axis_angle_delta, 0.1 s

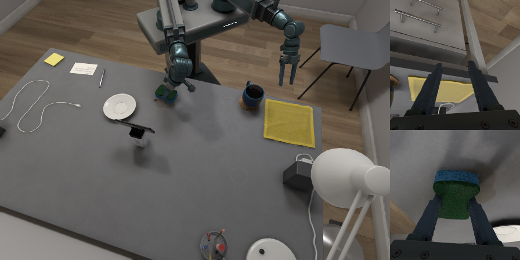R 385 -357 20, -35 -22 -91, 54 -84 0, 43. L 613 187 32, 48 -16 -87, 31 95 0, 45. Camera 1002 -544 796, -42 24 -87, 48 88 0

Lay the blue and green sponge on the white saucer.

right position: 1.9 -3.1 0.0; rotation: -0.58 0.75 0.33 0.3; gripper: 4.1
left position: 0.0 0.0 0.0; rotation: 0.77 0.32 0.55 0.1
